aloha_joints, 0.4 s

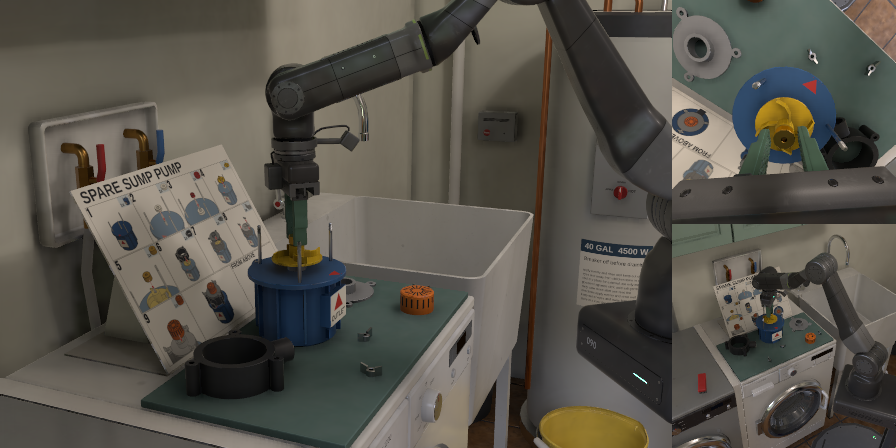R joints 16 45 65 0 70 161, 611 -224 177, -1 0 -100, -5 100 0, 32. Torso joints 503. Camera 855 976 530, -24 -93 -27, -97 25 -1
[0.276, 0.787, 1.135, -0.001, 1.223, 2.813, 0.29, 0.503]

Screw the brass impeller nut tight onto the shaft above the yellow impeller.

[0.276, 0.785, 1.138, 0.002, 1.216, 1.918, 0.29, 0.503]
